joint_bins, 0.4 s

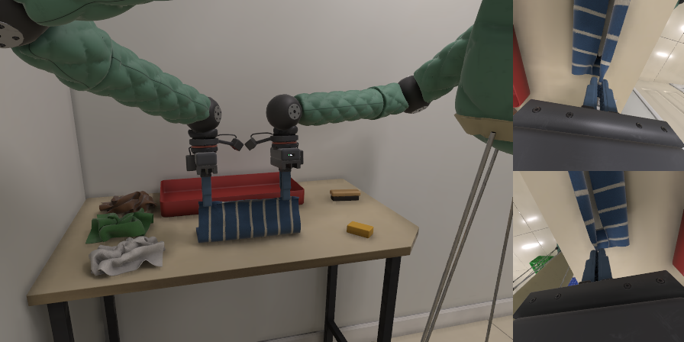R joints 57 24 -87 110 65 -86 23, 555 83 104, -13 7 -99, 87 -46 -15, 3. L joints 74 51 -103 109 75 -76 -56, 650 258 104, -13 7 -99, -87 46 14, 7. Torso joints 865. Base. Camera -55 697 417, 73 -62 -28, -65 -76 0

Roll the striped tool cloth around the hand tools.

130 111 106 145 84 107 168 0 116 160 127 164 81 163 145 14 128 128 128 128
